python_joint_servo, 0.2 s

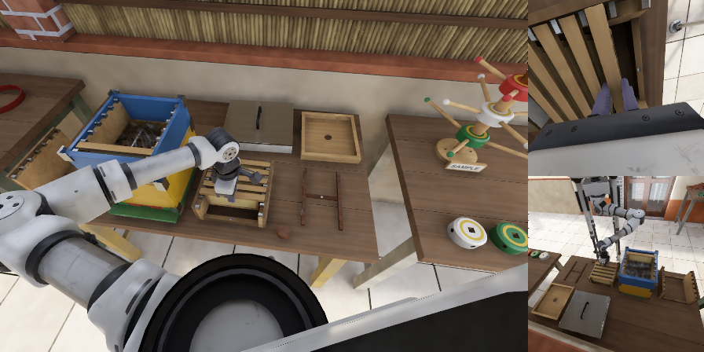R joints -58 89 106 123 100 77 46, 629 -20 82, 0 0 -100, -92 38 0, 19. Torso joints 669. Base. Head -15 54. Camera 240 -18 710, 56 -15 -81, -26 -97 0
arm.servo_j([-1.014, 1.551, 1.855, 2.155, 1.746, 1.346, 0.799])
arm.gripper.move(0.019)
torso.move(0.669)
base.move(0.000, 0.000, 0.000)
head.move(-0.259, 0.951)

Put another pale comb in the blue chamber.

arm.servo_j([-1.032, 1.602, 1.778, 2.189, 1.671, 1.378, 0.798])
arm.gripper.move(0.000)
